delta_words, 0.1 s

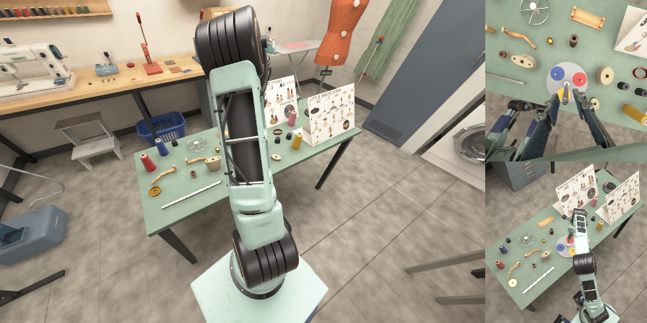R 34 470 639, -8 100 5, 50 0 86, 34. Base. Camera 705, 0 74 67, 100 0 0

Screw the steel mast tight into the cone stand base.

R up 5 tipnear 2 ccw 1 tipright 4 B500500500
